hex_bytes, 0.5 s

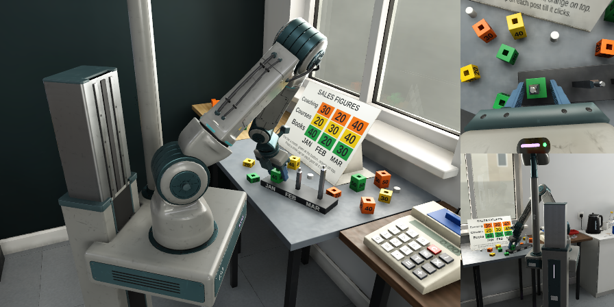R 167 606 1104, 31 89 34, 72 1 -69, 52. Base. Camera 1414, 0 43 90, 100 0 0

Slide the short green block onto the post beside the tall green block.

75C7085A07837D08F4861800800800
